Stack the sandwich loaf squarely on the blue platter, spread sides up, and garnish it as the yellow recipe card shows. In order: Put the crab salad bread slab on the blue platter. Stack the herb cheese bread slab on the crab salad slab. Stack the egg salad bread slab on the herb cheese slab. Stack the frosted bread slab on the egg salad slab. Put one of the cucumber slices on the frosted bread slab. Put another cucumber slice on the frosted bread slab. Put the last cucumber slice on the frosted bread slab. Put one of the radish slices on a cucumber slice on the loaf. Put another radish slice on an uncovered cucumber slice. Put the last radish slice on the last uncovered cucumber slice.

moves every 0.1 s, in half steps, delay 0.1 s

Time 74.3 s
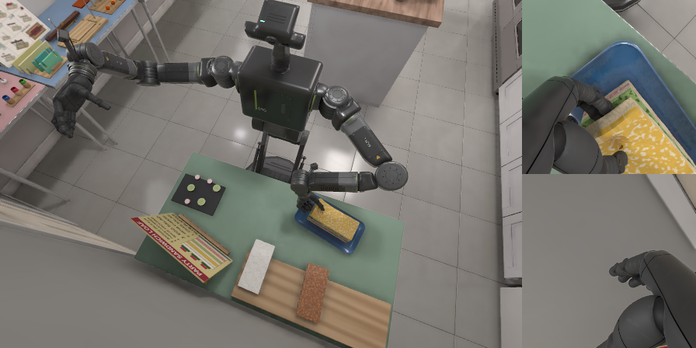C566 R382631349567518428427495431096t515488623i521606624m504606625r487607622l472604602e378687449 L558765329571553454545415472033t514477624i523429625m506428625r490460566l478461560e604691333

L488496511m500501500
L481494515
L475490517
L478486517501500501500
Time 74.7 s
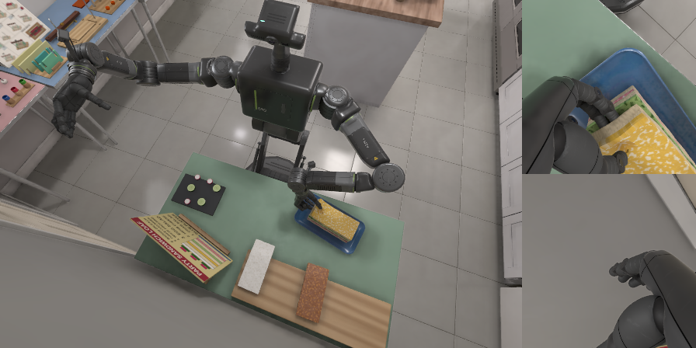C566 R382631349567518428427495431096t515488623i521606624m504606625r487607622l472604602e378687449 L554764331571553454545415472033t514477624i524430625m506429625r490460566l478461560e600692331

L482480513505500506500
L491466508508500512500
L500448503510498518500
L506444500510498518500
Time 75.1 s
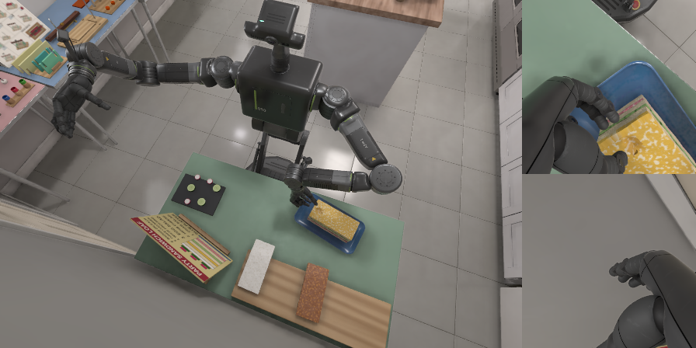C566 R382632349567517428427495431096t515488623i521606624m504606625r487607622l472604602e378687449 L551758334568559457550420468032t514477624i524430625m506429625r490459566l478461560e603689333

L506456497508500512500
L506472497505500506500
L503488497503500503500
hold
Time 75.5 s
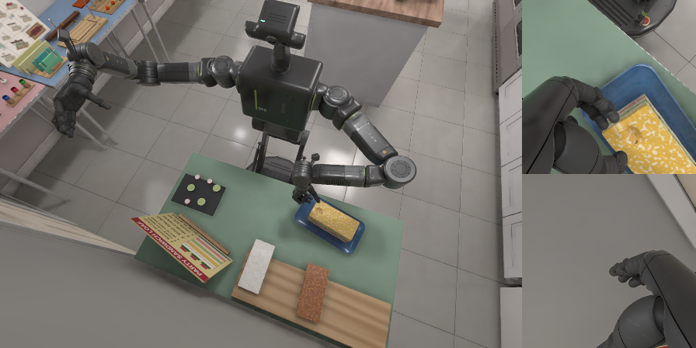C566 R382631350567518428427495431096t515488623i521606624m504606625r487607622l472604602e378687449 L551750334563567461557426464032t514477624i524430625m506429625r490459566l478461560e608686335

hold
hold
hold
L493500495500508500500t501503500i500496500m500497500
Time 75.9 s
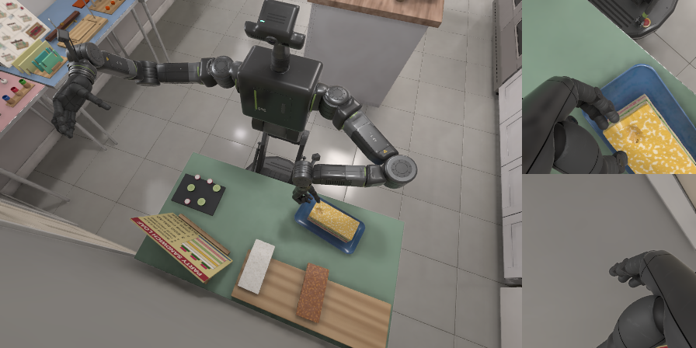C566 R382631349567518428427495431096t515488623i521606624m504606625r487607622l472604602e378687449 L551750334563567460557426464032t514477624i524430625m506429625r490459566l478461560e608686335

L482498486500518500500t501509500i500491500m500491500
L469498477500526500500t500513500i499487500m500487500e471492483
L459498470500532500500e466490480
L456498467500536500500
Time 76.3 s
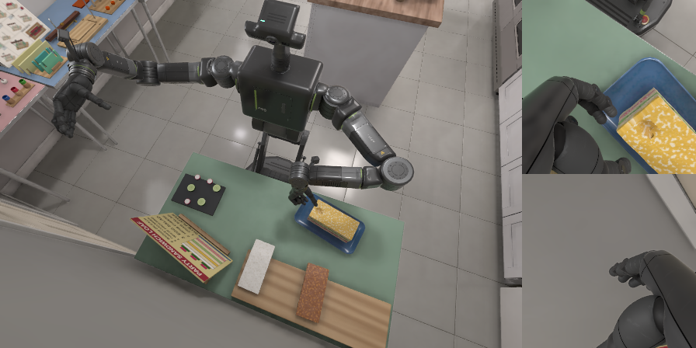C566 R382631350567518428427495431096t515488623i521606624m504606625r487607622l472604602e379687449 L544750328555567450549426454056t515488624i523418625m507417625r490459566l478461560e602685332

L458500468500538500500i500498500
L458500468499538501500
L459498467499538501500
L459498467500536500500
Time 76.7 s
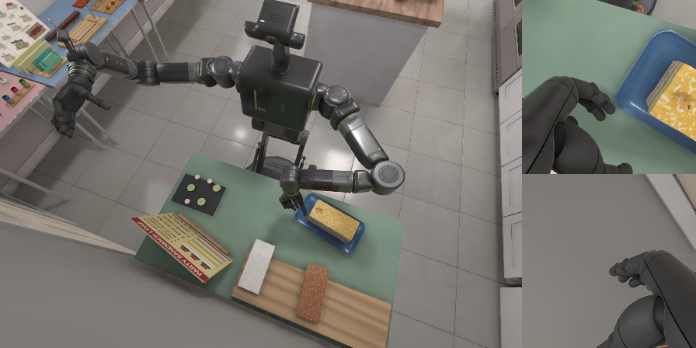C566 R382631349567518428427495431096t515488623i521606624m504606625r487607622l472604602e378687449 L534750321539567436534426443060t515490624i523416625m507416625r490459566l478461560e596684329

L459498467500536500500
L459498467500538500500
L459498467500538503500e475494493
Re500500500 L459502467500538503500e475494493
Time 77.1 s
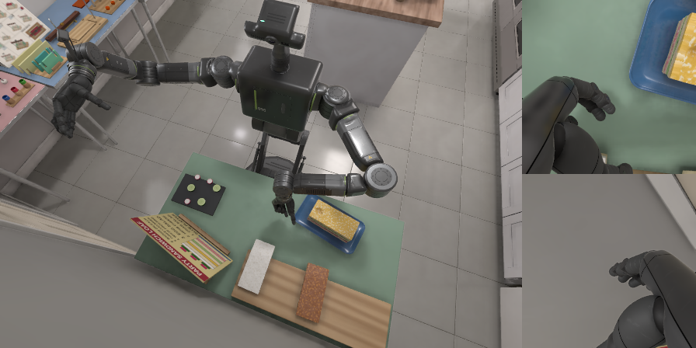C566 R382632349567518428427495431096t515488623i521606624m504606625r487607622l472604602e379687449 L524750313519567428517426435060t515490624i523416625m507416625r490459566l478461560e590684327

L461506465499536501500
L461512465500538500500
L461516465500538500500
L459524467500538500500
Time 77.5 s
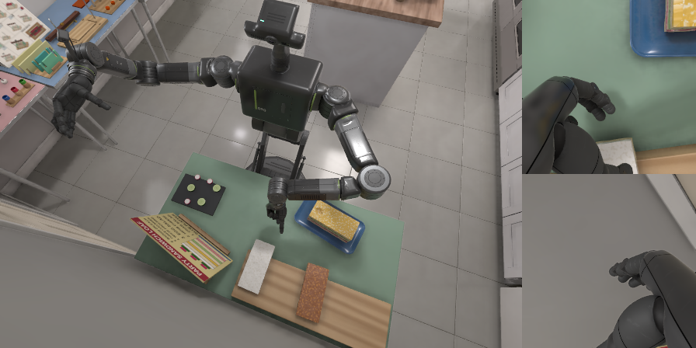C566 R382631349567518428427495431096t515488623i521606624m504606625r487607622l472604602e379687449 L512754304496567426496426433060t515490624i523416625m507416625r490459566l478461560e584685325

L458530465499536501500
L461534465499536501500
L462534467500536500500
L472526474500528500500
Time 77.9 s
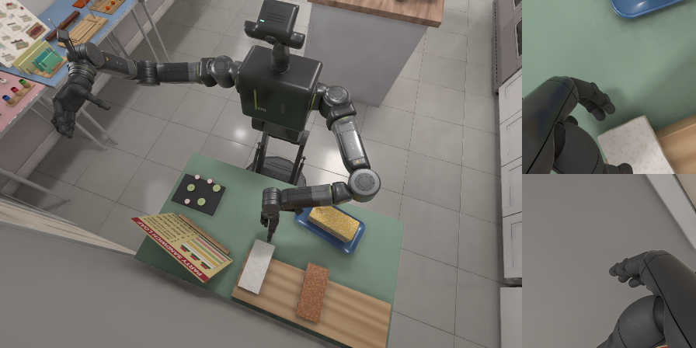C566 R382631349567518428427495431096t515488623i521606624m504606625r487607622l472604602e379687449 L504761297479567429481426436060t515490624i523416625m507416625r490459566l478461560e578689324

L482516484499518501500
L493508493499510501500
hold
hold
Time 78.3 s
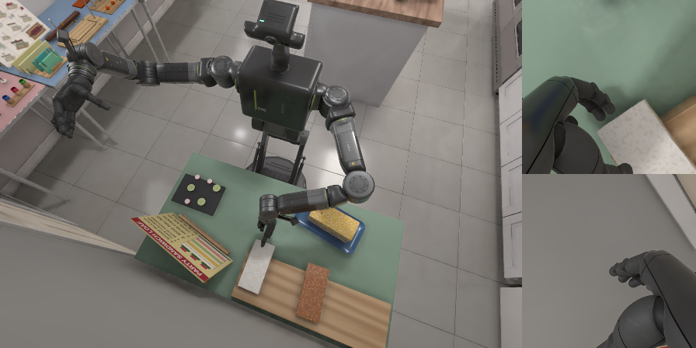C566 R382631349567518428427495431096t515488623i521606624m504606625r487607622l472604602e379687449 L500763295473567431475425438060t515490624i523416625m507416625r490460566l478461560e576690324

hold
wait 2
L500516494
L501536489
L501546489
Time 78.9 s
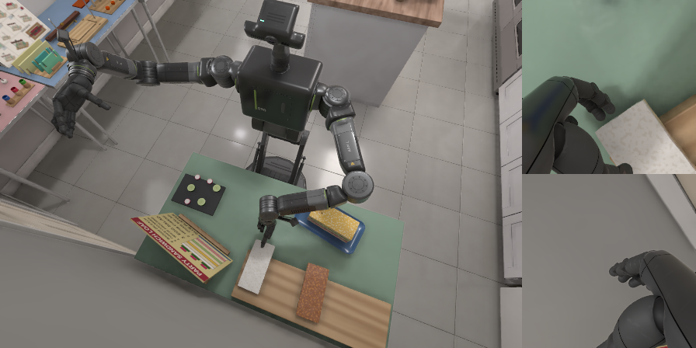C566 R382631349567518428427495431096t515488623i521606624m504606625r487607622l472604602e379687449 L500767293473567431476425438060t515490624i523416625m507416625r490460566l478461560e575692324

L500544492e484518501
L500538492
L499530490501498501500
L496516487
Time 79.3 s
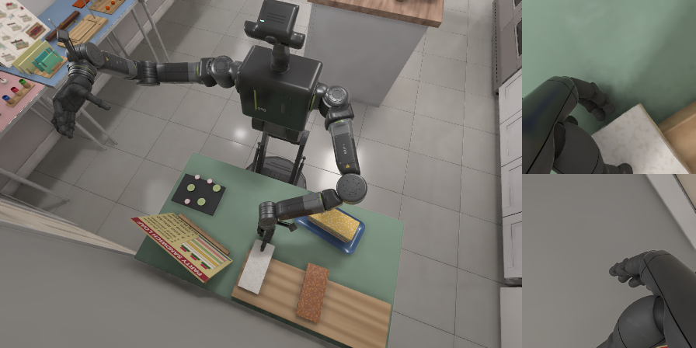C566 R382631349567518428427495431096t515488623i521606624m504606625r487607622l472604602e379687449 L500776291473567431476426438060t515490624i523416625m507416625r490460566l478461560e573696324

L495504483500500500500
L494500481
L494498481
L495498483
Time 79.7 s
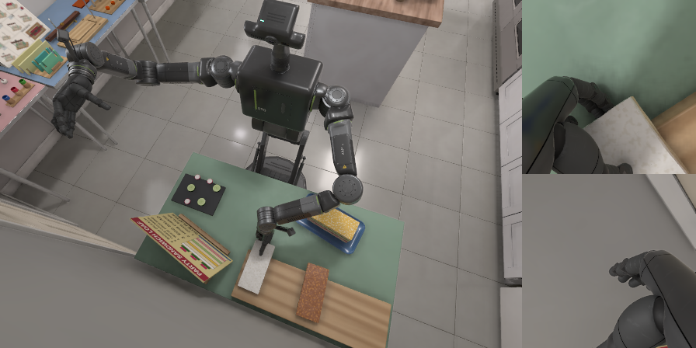C566 R382631349567518428427495431096t515488623i521606624m504606625r487607622l472604602e379687449 L498777287473567431476426438060t515490624i523416625m507416625r490459566l478461560e570697324

L496498487
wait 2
L503498500
hold
L503496500t500496500i500503500m500503500
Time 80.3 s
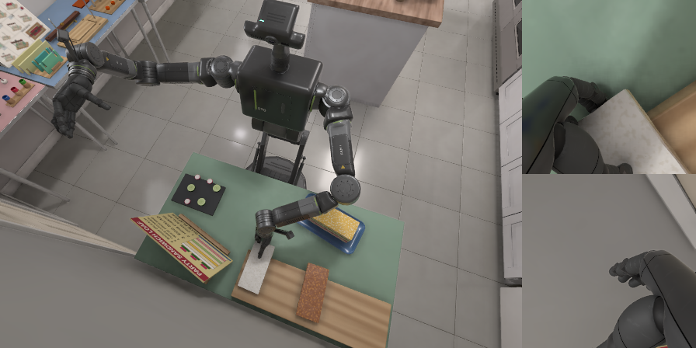C566 R382631349567518428427495431096t515488623i521606624m504606625r487607622l472604602e379687449 L497777285473567431476426438060t515490624i523415625m507416625r490460566l478461560e569697324

L503490503t500490500i500509500m500508500
L505484506t500487500i500512500m500512500
L505484506t500489500i500512500m500512500
L504486504t500490500i500512500m500512500
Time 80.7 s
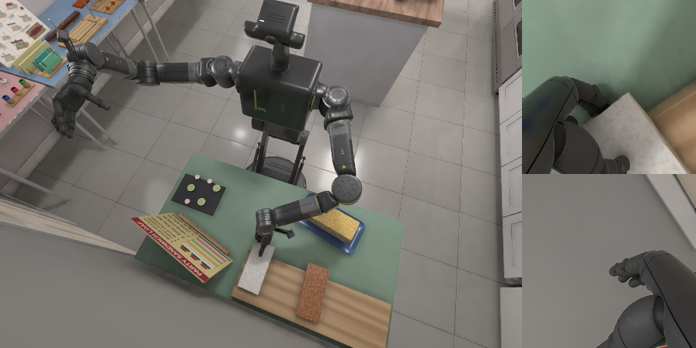C566 R382631349567518428427495431096t515488623i521606624m504606625r487607622l472604602e379687449 L498774286473567431476426438034t515477624i524428625m507429626r490460566l478461560e570696324

L503488503t500491500i500512500m500512500
L503490503t500491500i500507500m500506500
L504494504t500497500i500505500m500505500
L504494504t500496500i500504500
